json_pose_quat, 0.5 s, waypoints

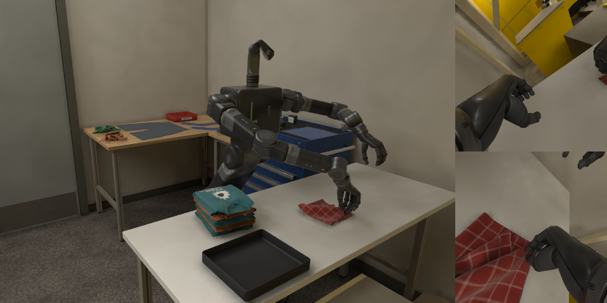R 549 67 838, 0 -8 -100, 3 100 -8, 0, tips 16 42 123, 21 57 125, 4 56 125, -13 56 122, -28 58 109. L 509 315 987, 17 1 -98, -98 -1 -17, 39, tips 14 -20 125, 21 -74 125, 4 -74 125, -12 -74 121, -28 -77 109. Base. Camera 1322 -1121 1482, -77 57 -29, 59 81 2
{"right": {"position": [0.549, 0.067, 0.838], "rotation": [0.001, -0.014, -0.999, 0.038], "gripper": 0.000, "thumb": [0.016, 0.042, 0.123], "index": [0.021, 0.057, 0.125], "middle": [0.004, 0.056, 0.125], "ring": [-0.013, 0.056, 0.122], "little": [-0.028, 0.058, 0.109]}, "left": {"position": [0.509, 0.315, 0.987], "rotation": [0.063, -0.707, 0.702, -0.059], "gripper": 0.039, "thumb": [0.014, -0.020, 0.125], "index": [0.021, -0.074, 0.125], "middle": [0.004, -0.074, 0.125], "ring": [-0.012, -0.074, 0.121], "little": [-0.028, -0.077, 0.109]}, "base": [0.000, 0.000, 0.000]}

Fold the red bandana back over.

{"right": {"position": [0.549, 0.073, 0.836], "rotation": [-0.001, -0.014, -1.000, 0.016], "gripper": 0.021, "thumb": [0.015, 0.028, 0.125], "index": [0.021, 0.066, 0.125], "middle": [0.004, 0.066, 0.125], "ring": [-0.013, 0.066, 0.122], "little": [-0.028, 0.068, 0.109]}, "left": {"gripper": 0.040, "thumb": [0.015, -0.019, 0.125], "middle": [0.004, -0.073, 0.125]}}
